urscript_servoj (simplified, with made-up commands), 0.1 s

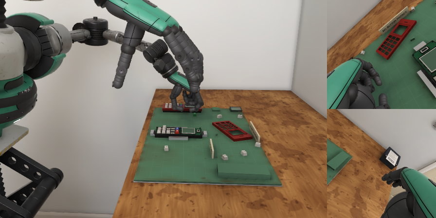R joints 6 121 34 119 102 -66 46, 496 -249 255, 0 0 -100, 100 0 0, 96, tips 15 -12 123, 21 106 124, 4 106 125, -13 107 122, -28 104 102. L joints 119 71 -110 118 62 -60 56, 548 260 35, -3 0 -100, -100 0 3, 7, tips 18 -31 106, 18 -63 108, 6 -44 74, -10 -40 66, -21 -40 59. Torso joints 148. Base. Camera 540 -726 365, -6 95 -31, 100 7 0
right: servoj([0.1016, 2.1135, 0.5892, 2.0687, 1.7810, -1.1543, 0.8074])
right: rq_move(0)
right: set_thumb([0.015, -0.012, 0.123])
right: set_index([0.021, 0.106, 0.124])
right: set_middle([0.004, 0.106, 0.125])
right: set_ring([-0.013, 0.107, 0.122])
right: set_little([-0.028, 0.104, 0.102])
left: servoj([2.0852, 1.2384, -1.9220, 2.0609, 1.0836, -1.0433, 0.9826])
left: rq_move(235)
left: set_thumb([0.018, -0.031, 0.106])
left: set_index([0.018, -0.063, 0.108])
left: set_middle([0.006, -0.044, 0.074])
left: set_ring([-0.010, -0.040, 0.066])
left: set_little([-0.021, -0.040, 0.059])
set_torso([0.148])
set_base([0.000, 0.000, 0.0000])

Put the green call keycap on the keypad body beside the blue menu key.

left: servoj([2.0621, 1.2618, -1.9143, 1.9698, 1.1085, -0.9735, 0.8695])
left: set_index([0.018, -0.064, 0.108])
left: set_little([-0.022, -0.039, 0.059])
set_base([0.000, 0.000, -0.0002])
